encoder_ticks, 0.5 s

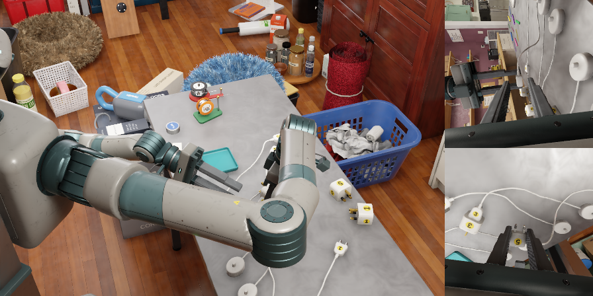R joints 40 98 -45 115 108 -83 -73, 373 -530 113, -7 23 -97, -100 -2 7, 31. L joints 46 -12 -76 103 35 -43 107, 358 -440 133, 2 -96 -27, -9 27 -96, 37. Torso joints 641. Camera -546 -887 1151, 67 35 -65, 45 -89 -2
2506,3168,1541,3361,3274,1102,1222,31,2570,1915,1181,3215,2445,1555,3265,37,641

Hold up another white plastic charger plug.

2533,3175,1520,3398,3311,1108,1232,19,2571,1915,1182,3216,2445,1554,3266,37,640
